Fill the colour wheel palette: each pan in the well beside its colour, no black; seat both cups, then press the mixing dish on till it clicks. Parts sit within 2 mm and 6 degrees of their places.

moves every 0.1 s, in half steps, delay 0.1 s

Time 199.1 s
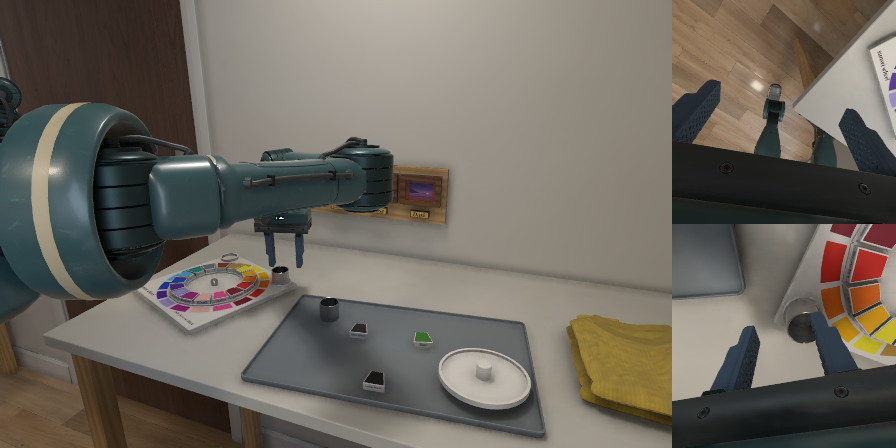C518 R472592465500600506401499513048e509531396 L345557459500600500600500504110e290510410

R568502418520492500500
R564504420520492500500
R560506427518492498500
R549510441514494498500
R533512461510496500500
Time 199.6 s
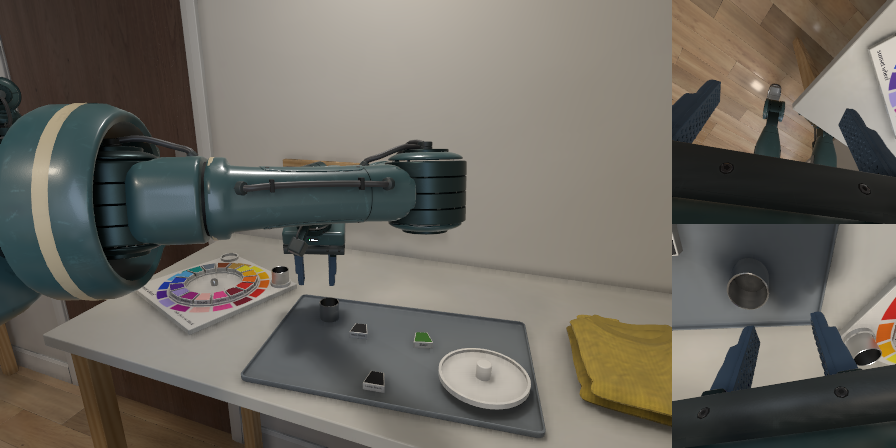C518 R488593446500597524400499506048e523527363 L345557459500600500600500504110e290510410

R518510480506498500500
hold
hold
hold
R500518502
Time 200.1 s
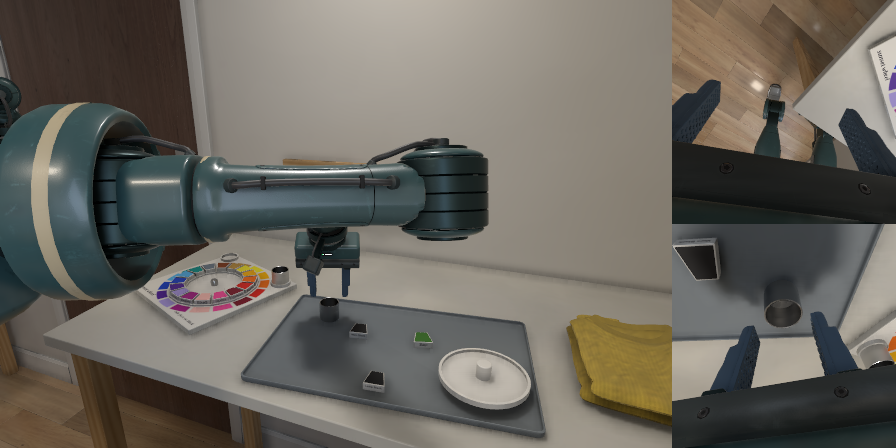C518 R495595438500595531400499503048e524525354 L345557459500600500600500504110e290510410

R500536502498500500500
R500540502
R500532500
R500522500
R500512500
